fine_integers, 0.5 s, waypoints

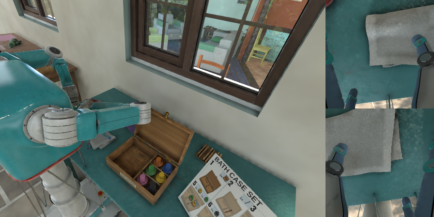R 230 -60 71, 0 1 -100, -84 -54 0, 126, tips 0 -71 124, 95 0 110, 0 71 124, -96 0 109. L 263 142 68, 0 0 -100, 55 -84 0, 126, tips 0 71 123, 96 0 108, 0 -71 124, -96 0 109. Base. Camera -80 -699 811, 67 42 -61, 59 -80 10
23043,-5999,7103,-27488,15098,114,12610,0,-7096,12359,9497,0,10974,0,7073,12380,-9575,0,10880,26298,14228,6825,-30086,-8980,-56,12610,0,7115,12303,9628,0,10838,0,-7081,12370,-9626,0,10853,0,0,0

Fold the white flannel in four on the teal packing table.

23015,-6093,6503,-27367,15042,-3,9136,0,-5382,12338,9604,0,10944,0,4860,12338,-9671,0,10866,26267,14211,6309,-30190,-9011,-128,9090,0,5466,12278,9574,0,10869,0,-4753,12325,-9658,0,10862,-2,-1,4
